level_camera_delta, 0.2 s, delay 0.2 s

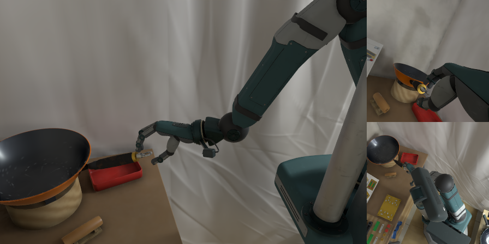R -91 461 591, -63 77 -9, -74 -56 37, 36, tips 15 21 124, 24 72 125, 6 72 125. Base. Camera 1468, 0 52 85, 100 -1 0

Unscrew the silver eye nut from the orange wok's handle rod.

R500500502494502501483t500510500i500492500m500491500 B500500500
